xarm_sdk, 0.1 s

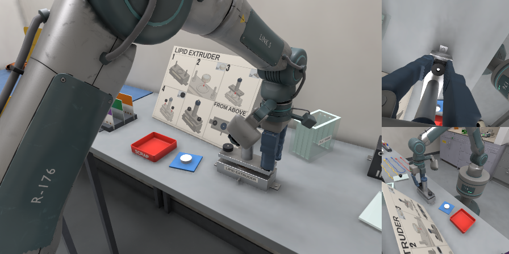R 554 -291 76, 1 1 -100, -94 35 0, 27. Camera -7 -267 473, 84 26 -47, 28 -96 -4
arm.set_servo_cartesian([554.0, -291.2, 76.0, -179.9, 0.5, -110.6])
arm.set_gripper_position(253)

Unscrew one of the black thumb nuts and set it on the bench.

arm.set_servo_cartesian([558.2, -299.3, 77.4, -179.6, -0.3, -79.1])
arm.set_gripper_position(167)
